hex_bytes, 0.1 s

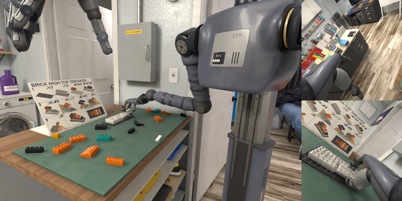R -152 324 1104, -35 92 19, -81 -40 44, 27, tips 15 26 124, 24 68 125, 7 69 125, -10 43 56, -22 42 51. L -126 -26 275, 0 100 0, 84 0 55, 96, tips 15 12 123, 21 -106 124, 4 -106 125, -13 -107 122, -28 -104 102. Base. Camera 371, 0 21 98, 100 -2 0

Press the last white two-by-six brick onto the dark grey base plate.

80B803812800800800E06800800800800800800800800800800800800800800800800800800800800800000800800800800800800800800800800800800800800800800800800
